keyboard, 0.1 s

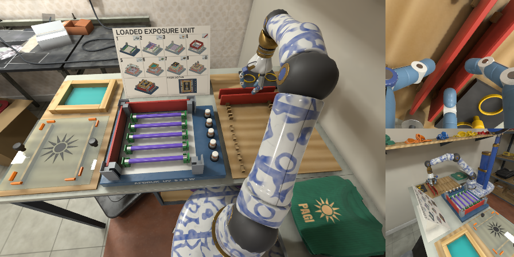R 257 476 584, -3 100 -1, -13 1 99, 42, tips 0 -29 146, 25 15 146, -25 15 147. Base. Head -5 53. Camera 580, 0 80 60, 100 0 0

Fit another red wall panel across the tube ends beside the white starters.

> d2 f1 w1
